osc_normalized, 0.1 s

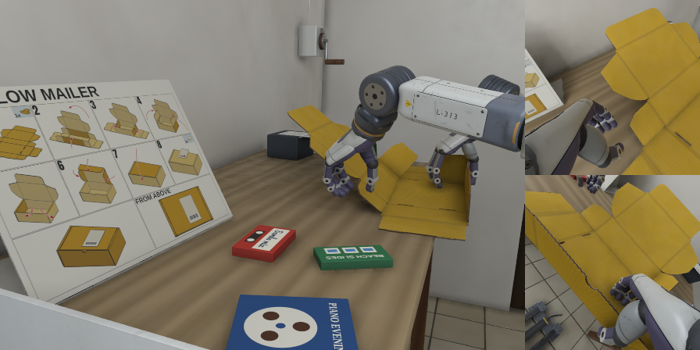R 501 -79 802, -14 -4 -99, 95 29 -14, 59, tips 15 11 125, 21 86 125, 4 83 125, -12 79 122, -28 80 109. L 668 226 847, -19 -32 -93, -97 23 12, 30, tips 15 -25 124, 21 -68 125, 4 -71 125, -12 -71 121, -28 -73 109. Base. Camera 483 1091 1079, 40 -89 -24, -91 -41 0

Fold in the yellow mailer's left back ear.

[0.000, 0.000, 0.000, 0.000, 0.000, 0.000, -0.21, 0.000, 0.000, 0.000, 0.000, 0.000, 0.000, 0.000, 0.000, 0.000, 0.000, 0.000, 0.000, 0.000, 0.000, 0.000, 0.011, -0.079, -0.053, -0.001, 0.008, 0.002, 0.44, -0.008, 0.059, 0.017, 0.000, -0.032, 0.011, 0.000, -0.009, 0.007, 0.000, 0.000, 0.000, 0.000, 0.000, 0.000, 0.000, 0.000, 0.000]
